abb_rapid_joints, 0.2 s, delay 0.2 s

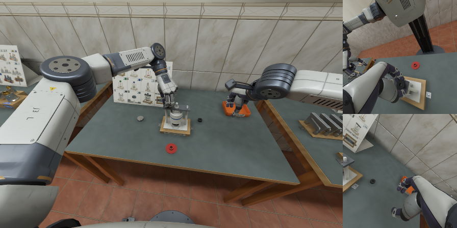R joints 122 60 -116 121 70 -68 70, 527 -247 193, 0 0 -100, 100 -7 0, 49, tips 15 15 124, 24 79 125, 6 79 125, -10 40 66, -22 39 59. L joints 101 13 -106 53 142 -97 -105, 571 57 180, 0 1 -100, 81 59 0, 21, tips 14 -28 125, 24 -63 125, 6 -65 126, -10 -42 57, -22 -41 52. Torso joints 607. Base. Head 3 45. Camera 131 5 541, 71 4 -70, 6 -100 0
T_ROB_R: MoveAbsJ [121.7,60.2,-116.1,121.3,69.6,-67.9,69.8], vmax, fine, tool0;
T_ROB_R: g_MoveTo 49.0;
T_ROB_R: Set_thumb [15.1,14.8,124.2];
T_ROB_R: Set_index [24.3,78.7,125.2];
T_ROB_R: Set_middle [6.4,78.8,125.5];
T_ROB_R: Set_ring [-10.1,40.3,66.1];
T_ROB_R: Set_little [-21.7,39.3,59.3];
T_ROB_L: MoveAbsJ [101.5,13.4,-105.8,53.0,142.2,-97.0,-105.0], vmax, fine, tool0;
T_ROB_L: g_MoveTo 20.9;
T_ROB_L: Set_thumb [14.0,-27.8,124.6];
T_ROB_L: Set_index [23.8,-62.8,125.5];
T_ROB_L: Set_middle [6.2,-64.7,125.5];
T_ROB_L: Set_ring [-10.2,-41.7,56.7];
T_ROB_L: Set_little [-21.7,-41.4,51.7];
Set_torso [607.1];
Set_base [0.0,0.0,0.0];
Set_head [3.2,44.8];

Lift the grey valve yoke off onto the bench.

T_ROB_R: MoveAbsJ [121.8,60.2,-116.1,121.4,69.6,-68.0,69.8], vmax, fine, tool0;
T_ROB_R: g_MoveTo 49.1;
T_ROB_R: Set_thumb [14.9,14.3,124.2];
T_ROB_R: Set_index [24.3,78.9,125.2];
T_ROB_R: Set_middle [6.4,79.6,125.4];
T_ROB_R: Set_ring [-10.1,40.4,65.7];
T_ROB_R: Set_little [-21.0,39.4,58.8];
T_ROB_L: MoveAbsJ [106.2,30.9,-106.9,81.5,134.2,-59.4,-54.5], vmax, fine, tool0;
T_ROB_L: g_MoveTo 5.4;
T_ROB_L: Set_thumb [17.1,-41.4,120.6];
T_ROB_L: Set_index [22.8,-56.4,123.5];
T_ROB_L: Set_middle [6.2,-56.9,122.6];
T_ROB_L: Set_ring [-10.2,-42.9,55.5];
T_ROB_L: Set_little [-21.4,-41.7,51.2];
Set_head [3.1,44.7];
